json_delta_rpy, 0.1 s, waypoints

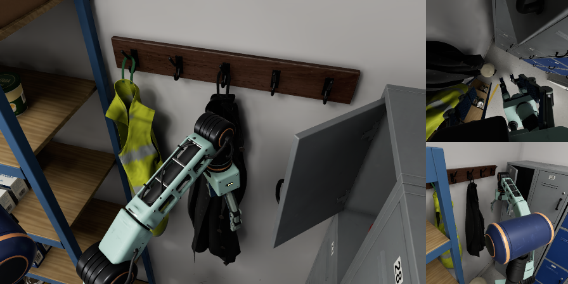R 441 111 1468, 9 -3 -100, -6 -100 3, 112. Camera 136 -359 2231, 36 64 -68, 87 -49 0

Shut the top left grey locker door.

{"arm": {"position": {"x": 41.3, "y": -13.5, "z": -8.0}, "rotation": {"roll": -3.4, "pitch": -18.3, "yaw": -8.8}, "grip": 0.26}}
